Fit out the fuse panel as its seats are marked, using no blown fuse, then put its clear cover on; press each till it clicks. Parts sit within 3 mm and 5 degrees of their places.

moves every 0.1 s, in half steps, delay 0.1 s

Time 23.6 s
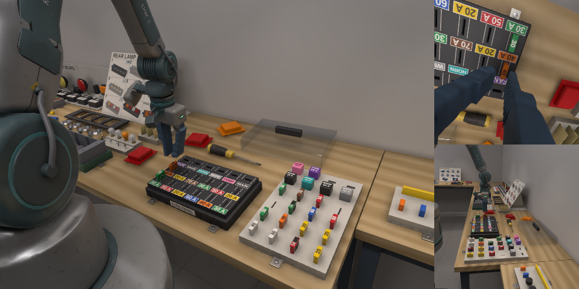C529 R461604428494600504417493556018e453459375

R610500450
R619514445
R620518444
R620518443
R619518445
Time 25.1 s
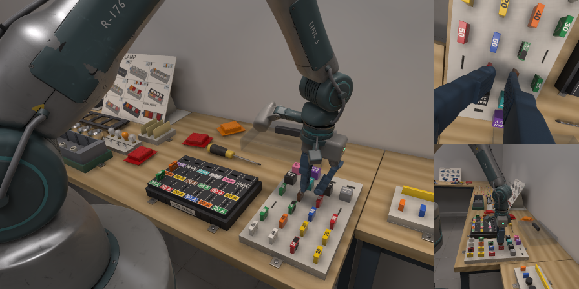C529 R549618388493600504417492556019e506477357

R506534495
R500528497
R502518496
hold
hold
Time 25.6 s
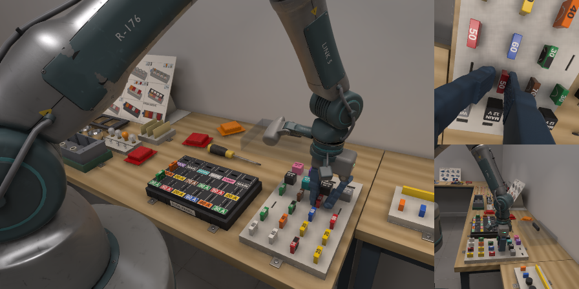C529 R552625387494600504417493556018e509482358

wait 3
R497498500
hold
R496496501
hold
hold
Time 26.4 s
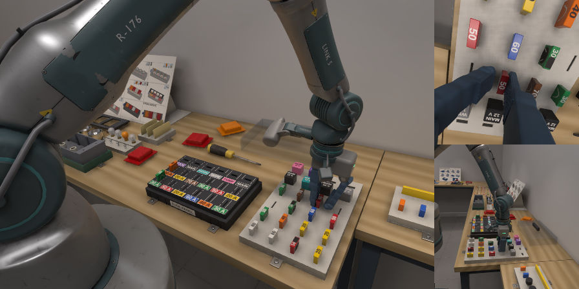C529 R551625387494600504417493556018e509481358

R498498497
R498498497500500500482
hold
hold
hold
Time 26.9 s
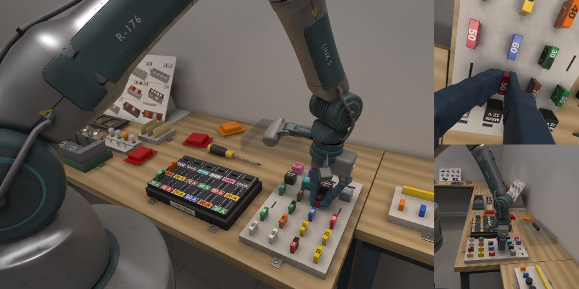C529 R551625387494600504417493556008e509482358

R497494500
R497476500
R491456502
R469446506
R444448512
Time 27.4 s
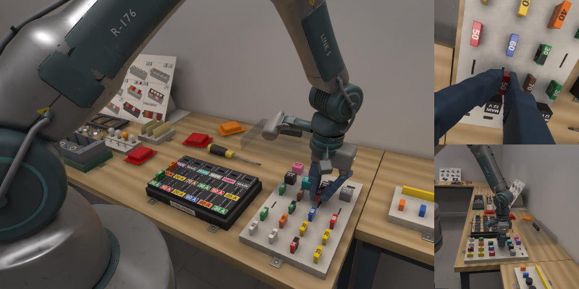C529 R549618388494600504417493556007e505476357

R414462522
R389478529
R376490531
R374494532
R374496532
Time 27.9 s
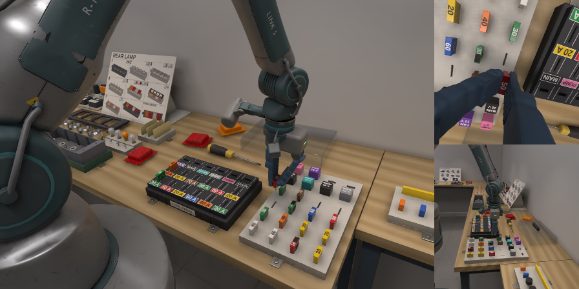C529 R520613396495600503417494556007e489465362

R374498532
R372498533
R372496533
R374496532
R377496532
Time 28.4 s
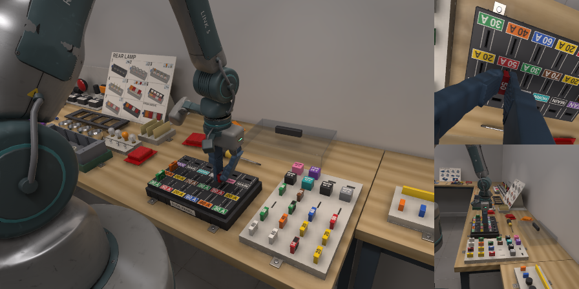C529 R487613405495600503417494556007e470461370

R383498530
R395500526
R414502522
R433504517
R458508511
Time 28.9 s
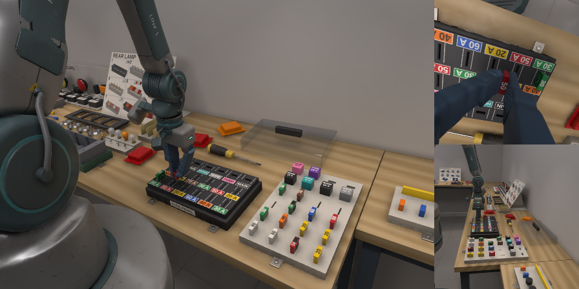C529 R461613411495600503417494556007e455460376

R479510506500500500500
R492506503
hold
hold
R500498497
hold
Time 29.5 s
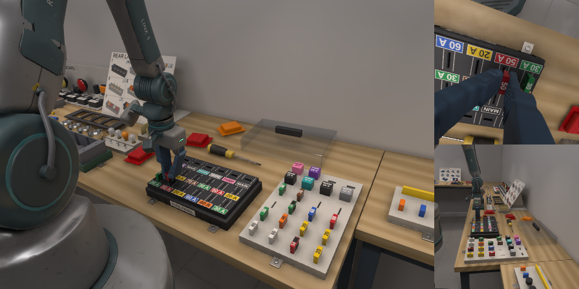C529 R458615412495600503417494556007e453461378

R500502497
R500506497
R500510497
R500514497
R499518498
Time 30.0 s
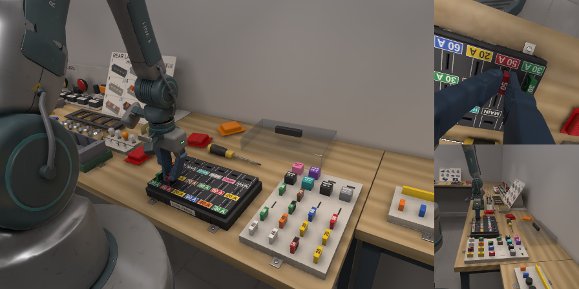C529 R459617412495600503417494556007e454463380

R499524498
R499528498
R499530498
R499532498
R499528498
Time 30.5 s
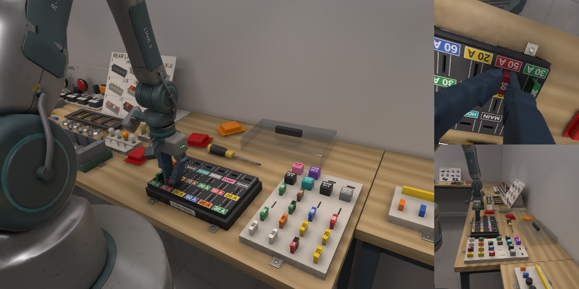C529 R459620412495600503417494556007e454465382

R499516498
R497502500
R499498498
hold
hold
